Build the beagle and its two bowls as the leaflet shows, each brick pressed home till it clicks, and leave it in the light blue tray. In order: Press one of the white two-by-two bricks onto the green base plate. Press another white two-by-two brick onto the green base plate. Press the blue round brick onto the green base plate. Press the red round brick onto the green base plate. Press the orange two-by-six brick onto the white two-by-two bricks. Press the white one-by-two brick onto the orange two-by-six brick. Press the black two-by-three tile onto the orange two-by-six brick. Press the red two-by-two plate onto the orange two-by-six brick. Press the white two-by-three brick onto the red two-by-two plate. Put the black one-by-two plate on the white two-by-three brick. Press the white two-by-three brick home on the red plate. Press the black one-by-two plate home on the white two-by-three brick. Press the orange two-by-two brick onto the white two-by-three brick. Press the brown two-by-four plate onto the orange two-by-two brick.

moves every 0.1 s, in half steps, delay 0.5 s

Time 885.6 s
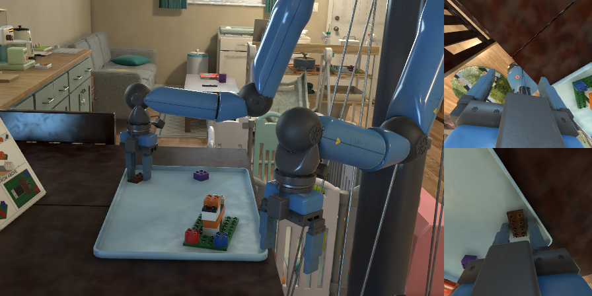C517 R447633610500600500408500540036e526574616 L534613462500600500436500577094e594571512

hold
hold
hold
R505482496500502500500
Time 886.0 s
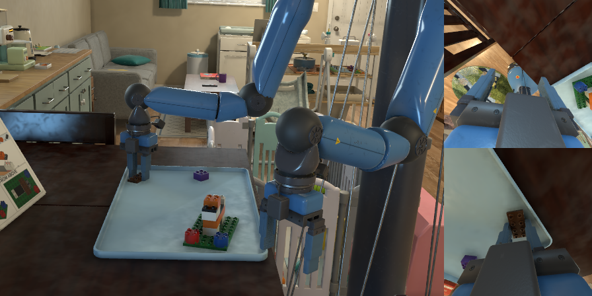C517 R447633610500600500408500540031e526574616 L534613462500600500436500577094e594571512

R510466487500506500500
R524462461500518500500
R540464438500528500500
R548470424500534500500
R551476418498536499500
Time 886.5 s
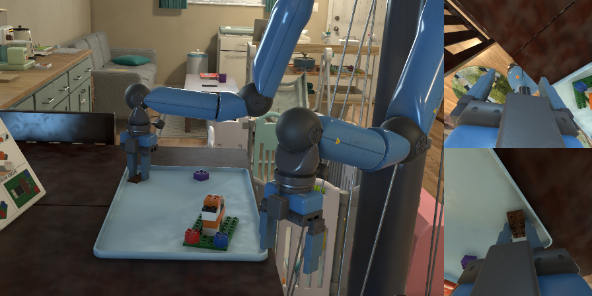C517 R447632609500600500408500540031e527574616 L534613462500600500436500577094e594571512

R552478417498538499500
R551478418498538499500
R551478418498538499500
R551478418498538499500
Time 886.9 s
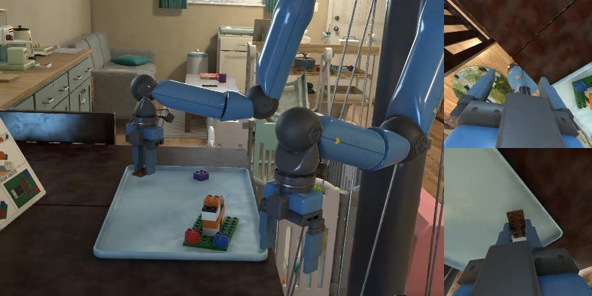C517 R456623595500600501420499560031e532576614 L534613462500600500436500577094e594571512

R552476417498536499500
R552476417498536499500
R552478417498538499500
R552478417499538497500
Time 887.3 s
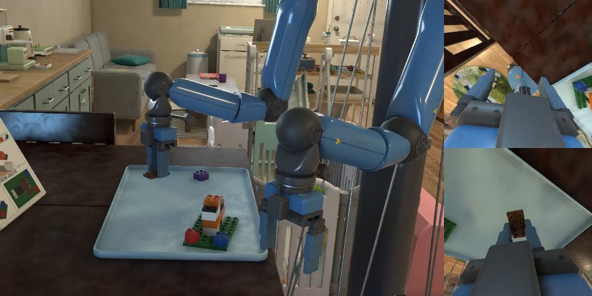C517 R467619577500600500440499580031e537577612 L534613462500600500436500577094e594571512

R549476417499538497500
R549476417500538500500
R550476416497536501500
R552478417495536502500
